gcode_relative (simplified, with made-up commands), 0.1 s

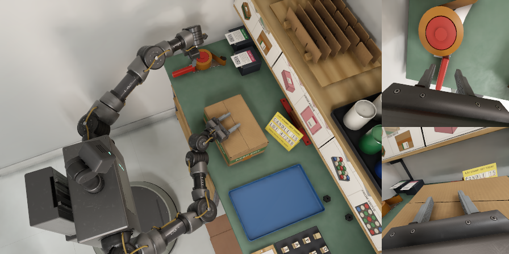R 663 193 146, 92 33 -19, 34 -94 0, 60. L 591 609 101, 0 0 -100, 10 -99 0, 48. Base. Camera 312 -372 1535, 10 39 -91, 95 -30 -3

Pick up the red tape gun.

T2 G91 G1 X1.7 Y1.7 Z-18.4 A0.0 B0.0 C-0.5 S48.1
